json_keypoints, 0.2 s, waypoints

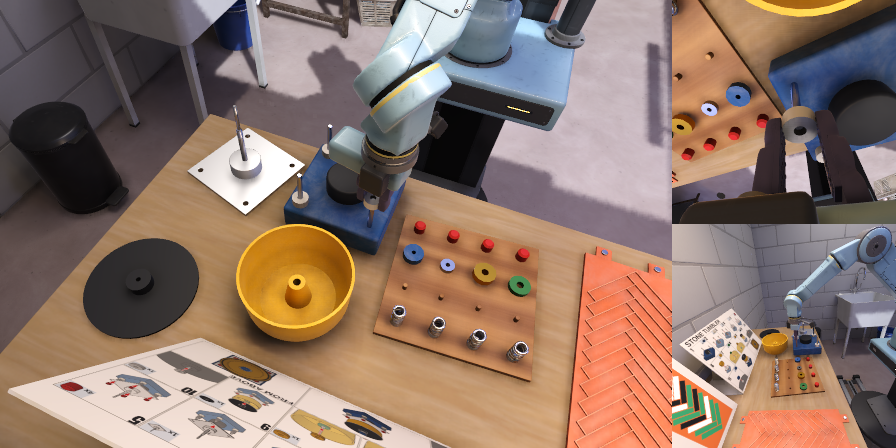R 628 -36 121, 0 0 -100, -21 -98 0, 23. Base. Camera 1013 39 605, -54 -20 -82, -38 93 3
{"arm": {"points": [627.6, -36.0, 241.0, 632.1, -15.0, 120.9, 623.3, -57.3, 121.0]}, "base": [0.0, 0.0, 0.000]}

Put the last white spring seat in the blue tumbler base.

{"arm": {"points": [628.0, -35.8, 193.0, 629.8, -26.3, 72.9, 625.7, -46.0, 73.0]}}
